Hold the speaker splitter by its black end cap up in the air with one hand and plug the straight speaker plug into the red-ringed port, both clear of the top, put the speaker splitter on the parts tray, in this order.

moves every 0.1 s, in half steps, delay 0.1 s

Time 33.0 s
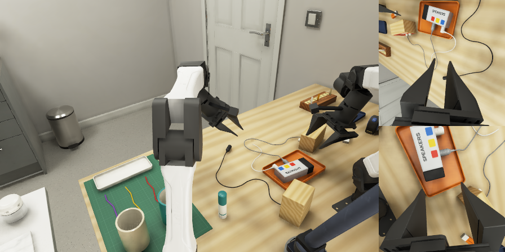C532 R595633418469595508467481592063 L532610412564575514434564460023

hold
hold
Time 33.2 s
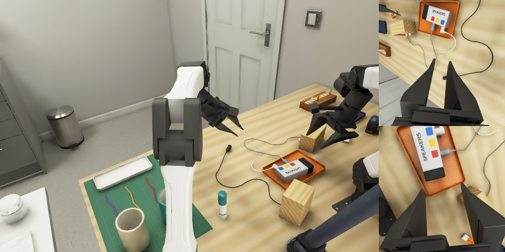C532 R595633418469595508467481592063 L532610412564575514434564460023

hold
hold
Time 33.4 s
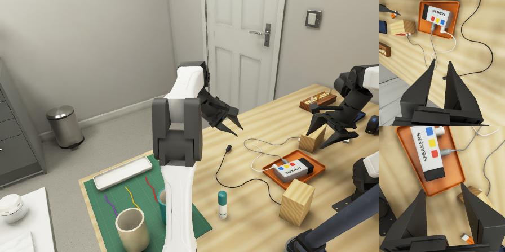C532 R595633418469595508467481592063 L532610412564575514434564460023

hold
hold
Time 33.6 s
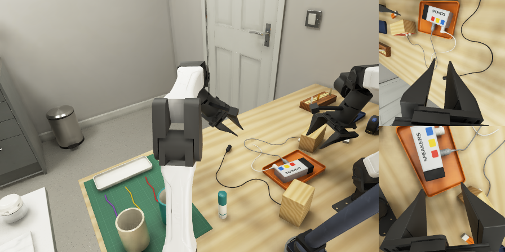C532 R595633418469595508467481592063 L532610412564575514434564460023

hold
hold
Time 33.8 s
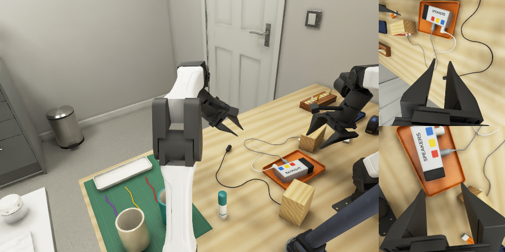C532 R595633418469595508467481592063 L532610412564575514434564460023

done
